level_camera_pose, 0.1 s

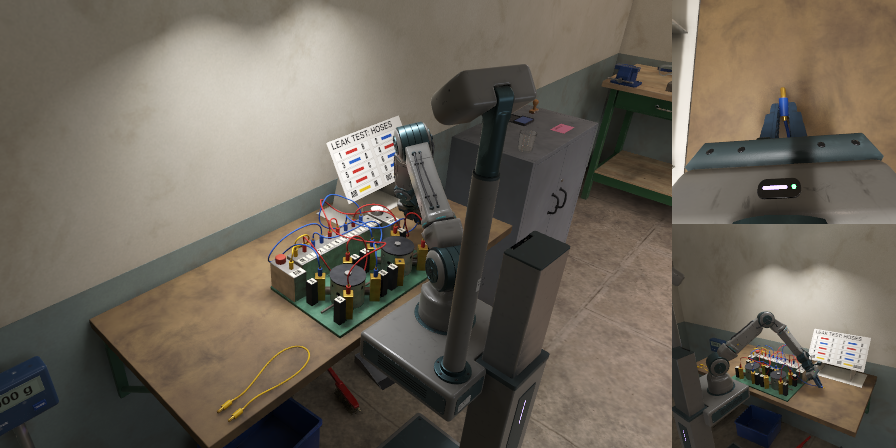R 327 1046 1760, 33 84 43, 79 0 -61, 13. Base. Camera 1094, 1 52 86, 100 -1 0
R582762690533584543579500439013 B500500500

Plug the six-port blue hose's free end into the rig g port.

R581748686533586539574502433000
